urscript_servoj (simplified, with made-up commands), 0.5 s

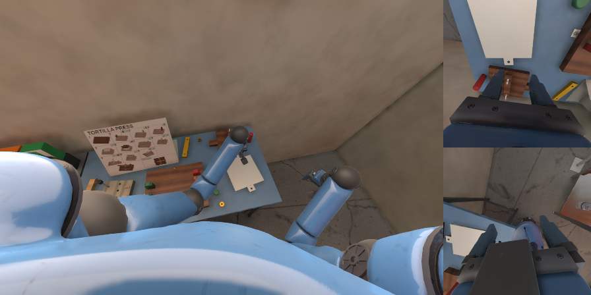R joints 29 -4 130 0 -113 11, 380 -381 200, 21 -11 -97, -64 -77 -5, 94. L joints -30 17 100 -8 -108 44, 508 5 184, 20 4 -98, -30 95 -2, 54. Torso joints 808. Base. Camera 97 12 870, 53 8 -84, 16 -99 0
right: servoj([0.5044, -0.0664, 2.2727, 0.0025, -1.9642, 0.1969])
right: rq_move(0)
left: servoj([-0.5200, 0.3037, 1.7506, -0.1436, -1.8919, 0.7682])
left: rq_move(109)
set_torso([0.808])
set_base([0.000, 0.000, 0.0000])

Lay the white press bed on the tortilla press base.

right: servoj([0.4349, -0.1326, 2.2860, 0.0137, -1.9037, 0.1371])
right: rq_move(109)
left: servoj([-0.4842, 0.3636, 1.5535, -0.0992, -1.8007, 0.8189])
set_base([0.000, 0.000, -0.0001])
